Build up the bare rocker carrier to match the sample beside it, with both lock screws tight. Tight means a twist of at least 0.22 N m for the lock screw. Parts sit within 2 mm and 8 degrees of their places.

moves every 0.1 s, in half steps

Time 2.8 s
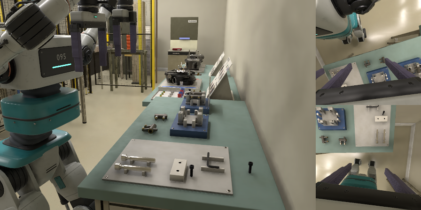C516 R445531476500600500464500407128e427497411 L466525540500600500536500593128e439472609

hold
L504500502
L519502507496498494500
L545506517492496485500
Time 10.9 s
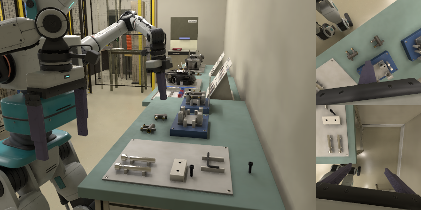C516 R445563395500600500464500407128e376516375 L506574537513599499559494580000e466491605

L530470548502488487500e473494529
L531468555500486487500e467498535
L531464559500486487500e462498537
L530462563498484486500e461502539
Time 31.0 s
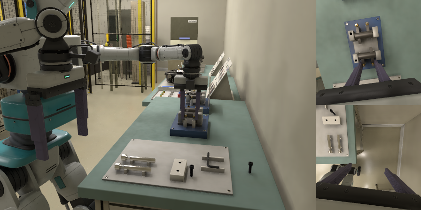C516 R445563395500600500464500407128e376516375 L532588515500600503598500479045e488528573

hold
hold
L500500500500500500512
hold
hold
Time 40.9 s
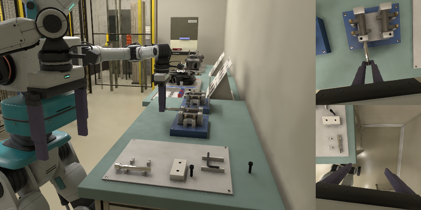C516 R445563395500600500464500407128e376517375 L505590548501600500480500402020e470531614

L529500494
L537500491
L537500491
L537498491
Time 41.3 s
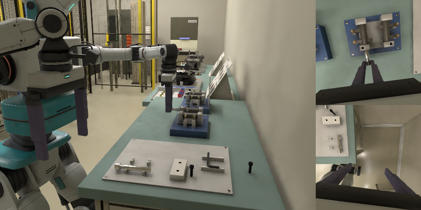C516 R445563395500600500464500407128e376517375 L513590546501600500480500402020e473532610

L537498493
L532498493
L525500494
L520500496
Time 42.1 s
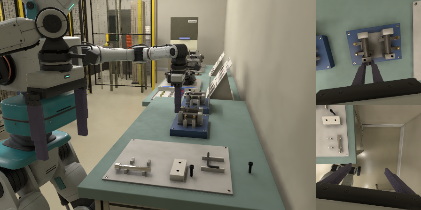C516 R445563395500600500464500407128e376517375 L522590544501600500479500402020e477532604

hold
hold
L504498500
L503500499501500498514
hold
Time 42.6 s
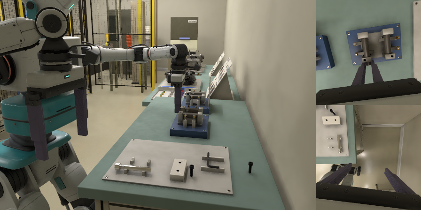C516 R445563395500600500464500407128e376517375 L522590544501600501479501402021e477532604

hold
hold
hold
hold
L493486501
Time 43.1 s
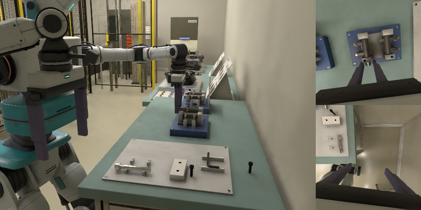C516 R445563395500600500464500407128e376517375 L523590544501600500479501402034e477532604

L488468503
L488456503
L489454504e497478505
L492458503
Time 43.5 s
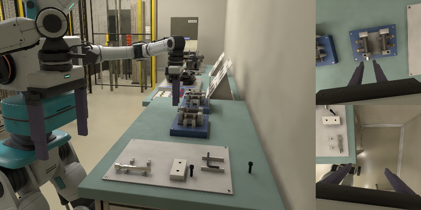C516 R445563395500600500464500407128e376516375 L520580545502600500479501402034e477529605

L497464501
L500480500
hold
hold
hold
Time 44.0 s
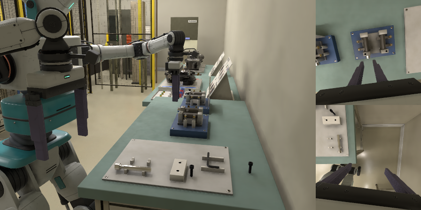C516 R445563395500600500464500407128e376516375 L520576545501600500479501402034e477527604

B500500495
B500500482
L498500499 B500500470
B500500468
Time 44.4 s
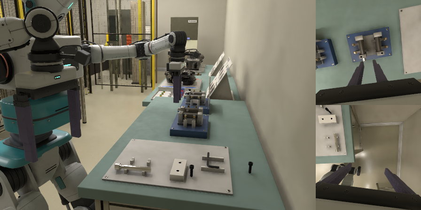C516 R439563392500600500460500408128e369516375 L521576538501600500475501403034e481527599

R498500499 B500500479
hold
hold
R502500501
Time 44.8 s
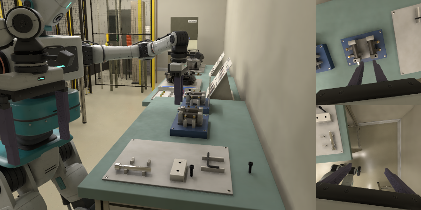C516 R435563389500600500456500410128e363516375 L522576532501600500471501404034e485527595

hold
L500500500
hold
hold
L497500496
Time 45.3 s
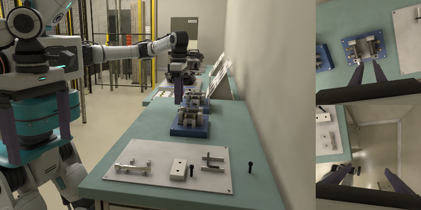C516 R435563389500600500456500410128e364516375 L522576532501600500471501404034e485527595

L488500479
L474500457
L460500430500498500500
L449502409
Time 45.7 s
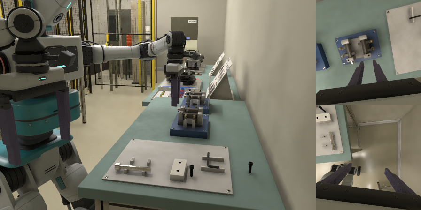C516 R435563389500600500456500410128e364516375 L517576523501600500472501404034e487527590

L442502399500498500500
L439504397499498502503e521494419
L439504395499498502500e518494417
L441504396e513498409
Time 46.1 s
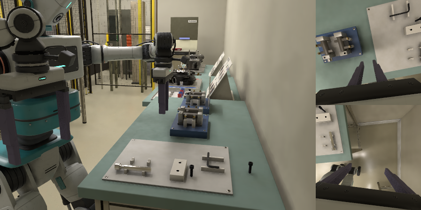C516 R435563389500600500456500410128e364516375 L503577500501600501473501404034e492526572

L439508395500498500500e507500403
L439510395497496501500e500500402
L439508395497496501500e493500403
L441510396e485498402
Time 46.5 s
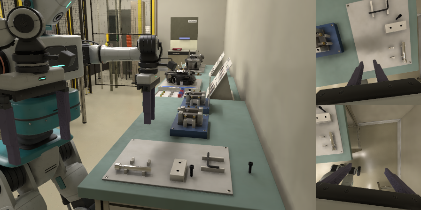C516 R435563389500600500456500410128e364515375 L490579477500600501475501403037e492526550

L441514396
L439516395498498499503
L439520395497496501500
L443526402
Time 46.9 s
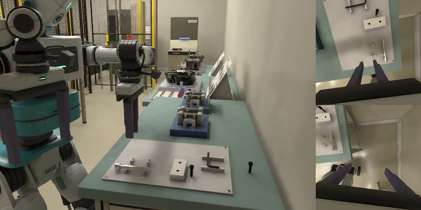C516 R435563389500600500456500410128e364516375 L477582454500600501477501403037e485527527

L449532411
L460536427498498499500
L474536452
L488532474e485510481
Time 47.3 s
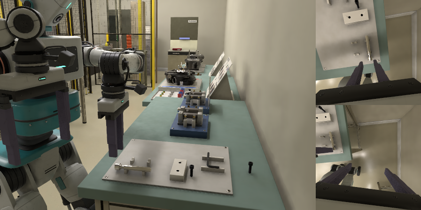C516 R435563389500600500456500410128e364516375 L467590438500600501478501402040e475530512

L495520491e497500496
L501506498e502498501
Le502502501
hold
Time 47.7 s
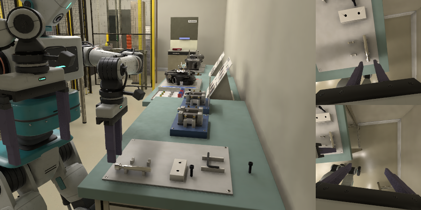C516 R435563389500600500456500410128e364516375 L467592436500600500478500402040e475530511

hold
L500516500
L500530500
L502532501500498500500
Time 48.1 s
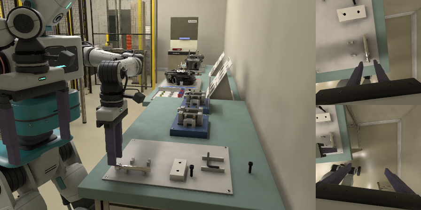C516 R435563389500600500456500410128e364516375 L467596437500600500478500402040e475532511

L500528500
L500526500
L500522500
L500512500
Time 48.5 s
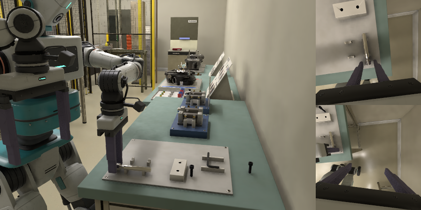C516 R435563389500600500456500410128e364516375 L467601437500600500479500402040e475535511

L500504500
hold
hold
L500500500500500500460
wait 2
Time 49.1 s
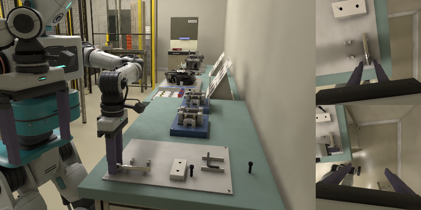C516 R435563389500600500456500410128e364516375 L467602437500600500479500402040e475536511

hold
hold
hold
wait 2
L500478500
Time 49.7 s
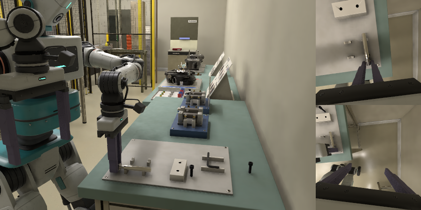C516 R435563389500600500456500410128e364516375 L467602437500600500479500402020e475536511

L501458503
L503448512
L506448529
L513452560
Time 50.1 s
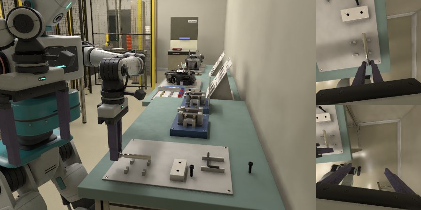C516 R435563389500600500456500410128e364516375 L467592440500600500479500402020e477531514

L518460591e552482581
L522470611e554486599
L523480618
L526490621
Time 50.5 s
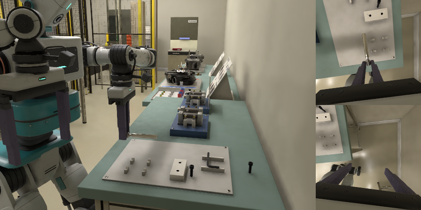C516 R435563389500600500456500410128e364516375 L472585462500600499479499402020e489529535

L527496624
L527500624
L527504624e506504621
L528506622e496504624
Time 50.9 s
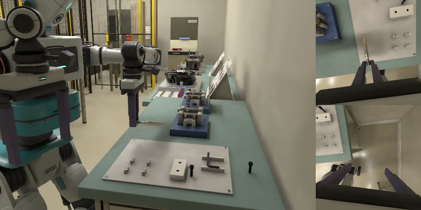C516 R435563389500600500456500410128e364516375 L478585489500600499479499402020e493531562

L530508621e484506625
L533512620e472506627
L536512619e462502621
L537512609502500501500e455500607
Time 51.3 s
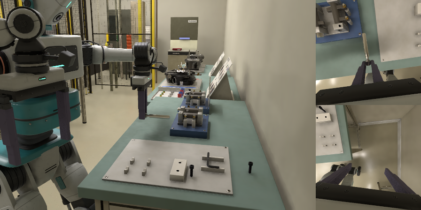C516 R435563389500600500456500410128e364516375 L485587516500600499479499402020e487532591

L537514593
L533512565
L527510537
L517504515
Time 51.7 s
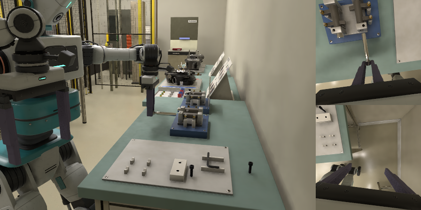C516 R435563389500600500456500410128e364516375 L492590531499600500479500402020e479532605

hold
L500500500
hold
L501500498
L504500497
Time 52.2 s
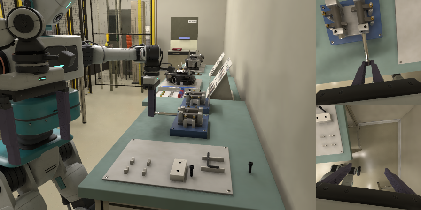C516 R435563389500600500456500410128e364516375 L493590532499600500479500402020e479532605

L506500496
L509500495499500497500
L511498496
L510498498
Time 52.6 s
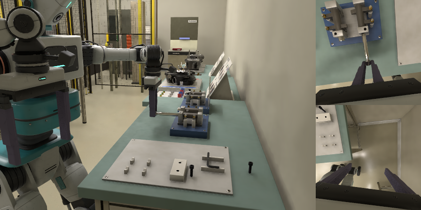C516 R435563389500600500456500410128e364516375 L495590531500600500479500402020e479532604

L512498499
L511500496
L510500498
L510498498
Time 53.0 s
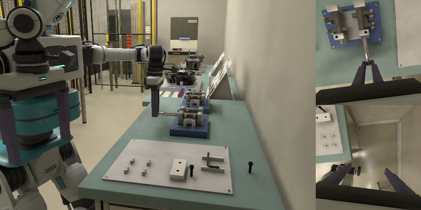C516 R435563389500600500456500410128e364516375 L497590530500600500479500402020e480532603

L510498498
L510498498
L511500496
L511500496
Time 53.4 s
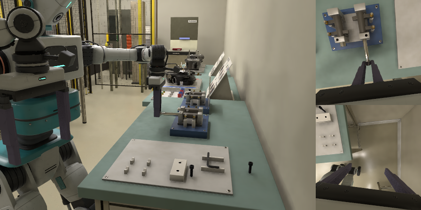C516 R435563389500600500456500410128e364516375 L499590530500600500479500402020e480532602

L508500497
L505498498
hold
hold
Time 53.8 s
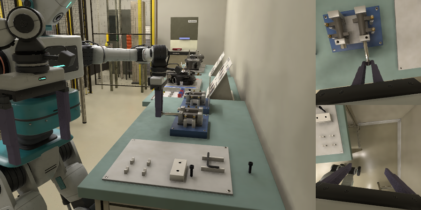C516 R435563389500600500456500410128e364516375 L501590530500600500479500402020e481532602

hold
L515500496
L529500494
L535500492
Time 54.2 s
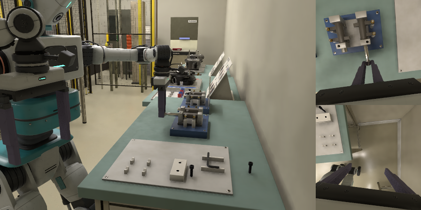C516 R435563389500600500456500410128e364516375 L504590529500600500479500402020e482532600

L537500491
L537500491
L537500491
L532500493
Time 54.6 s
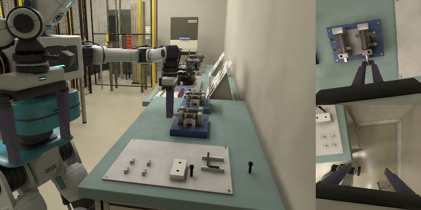C516 R435563389500600500456500410128e364516375 L513590527500600500479500402020e484533596

L525500494
L520500494
L518498495
L515500496
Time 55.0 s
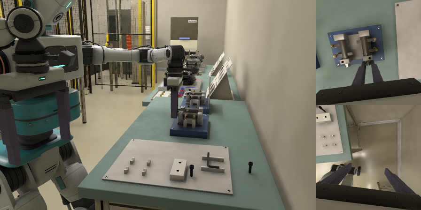C516 R435563389500600500456500410128e364516375 L518590526500600500479500402020e485533594

L513500495
L508498497
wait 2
L504500497
L501500498500500500514
hold
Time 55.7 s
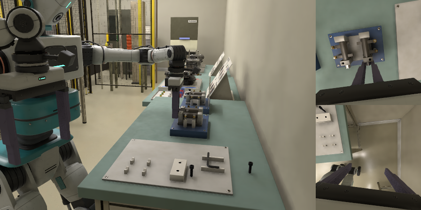C516 R435563389500600500456500410128e364516375 L518590526500600500479500402020e486533593

hold
hold
hold
hold
hold
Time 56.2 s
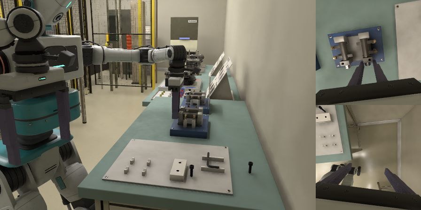C516 R435563389500600500456500410128e364516375 L519590526500600500479500402034e486533592

L495484502e499484506
L489468504e497482505
L488456503e499488502
L488454503e500482504
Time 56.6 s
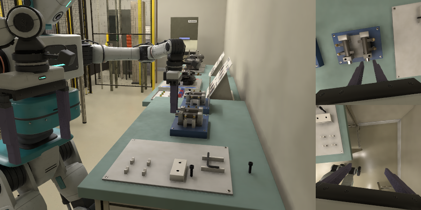C516 R435563389500600500456500410128e364515375 L516583526500600500479500402034e486530593

L492460503
L497464501
L500478500
hold
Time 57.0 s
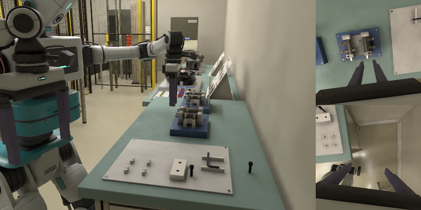C516 R435563389500600500456500410128e364516375 L516576527500600500479500402034e486527593

hold
hold
B501500503
B504500512
B508500525
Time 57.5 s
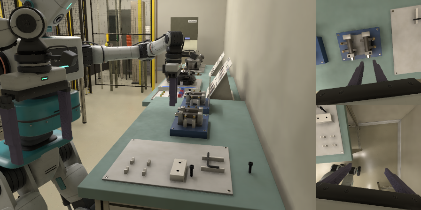C516 R437563390500600500458500409128e367516375 L516576528500600500480500402034e485527594

R504500502 B513500539
B517501550
L501500503 B520501559
R502500501 B522501566
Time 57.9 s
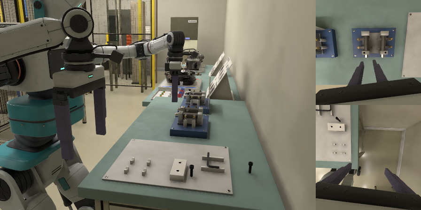C516 R457563396500600500469500405128e394516372 L518577543500600500493500400034e478527607

R502500501 L499500502 B523502571
B524502573
B524502573
B523501570
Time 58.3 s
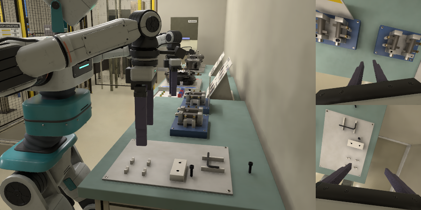C516 R495563416500600500494500400128e435516376 L517577573500600500517500402034e464527623

B521501565
B519501558
B516501549
B512501538
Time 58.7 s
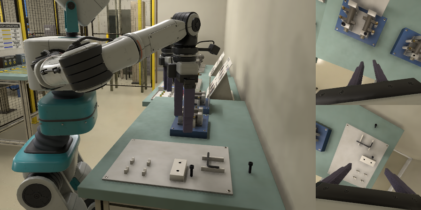C516 R518563436499600500512500401128e466516385 L512577595500600500535500406034e451527634

R499500497 L499500497 B508500525
R497500496 B504500512
R497500496 L502498496
hold
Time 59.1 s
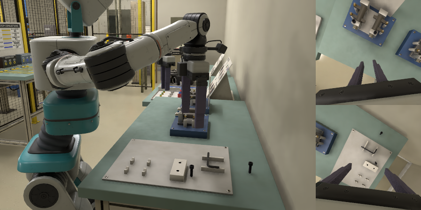C516 R524563441500600500517500401128e474516389 L510577600500600500540500408034e447527637

hold
hold
R500516491500508500480
R500534478500516500460
